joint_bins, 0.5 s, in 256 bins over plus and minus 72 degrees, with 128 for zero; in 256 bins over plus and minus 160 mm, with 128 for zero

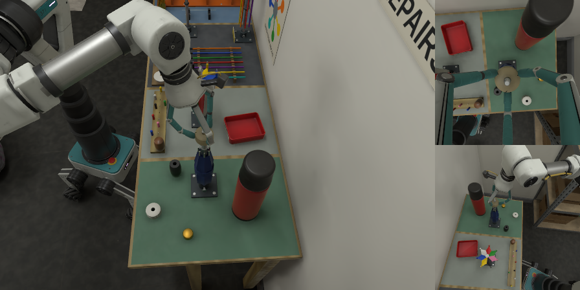R joints 118 47 -93 100 101 -90 156, 648 -222 307, 23 8 -97, -21 -97 -13, 41, tips 0 -27 198, 23 14 199, -23 14 199. Torso joints 320. Base. Camera 788 -625 911, -13 53 -84, 95 30 4

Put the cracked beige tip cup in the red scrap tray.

133 120 132 121 131 128 122 38 128 128 128 128 128 128 128 128 128 127 128 128 128
